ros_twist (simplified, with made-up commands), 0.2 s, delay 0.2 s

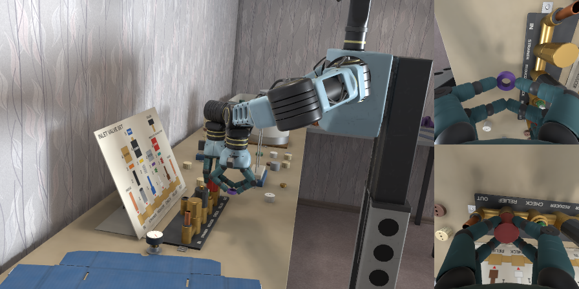R 435 69 897, 0 0 -100, -10 99 0, 15, tips 19 -16 129, 19 16 129, -19 15 129, -19 -15 129. L 340 231 921, 0 0 -100, 100 -1 0, 22, tips 19 18 109, 19 -20 110, -19 -7 108, -19 7 108. Base. Camera 165 1326 1348, 20 -95 -25, -97 -22 7

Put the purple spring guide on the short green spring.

right_twist: {linear: {x: 0.001, y: -0.002, z: -0.001}, angular: {x: 0.00, y: 0.00, z: 0.06}}
right_gripper: {position: 0.016}
right_thumb: {thumb_x: 0.003, thumb_y: -0.072, thumb_z: 0.028}
right_index: {index_x: -0.002, index_y: 0.119, index_z: 0.058}
right_middle: {middle_x: -0.003, middle_y: 0.117, middle_z: 0.058}
right_ring: {ring_x: -0.003, ring_y: -0.119, ring_z: 0.058}
left_twist: {linear: {x: 0.000, y: 0.000, z: 0.000}, angular: {x: 0.00, y: 0.00, z: 0.00}}
left_gripper: {position: 0.007}
left_thumb: {thumb_x: 0.000, thumb_y: 0.000, thumb_z: 0.000}
left_index: {index_x: 0.000, index_y: 0.000, index_z: 0.000}
left_middle: {middle_x: 0.000, middle_y: 0.000, middle_z: 0.000}
left_ring: {ring_x: 0.000, ring_y: 0.000, ring_z: 0.000}
cmd_vel: {linear: {x: 0.000, y: 0.000}, angular: {z: 0.00}}
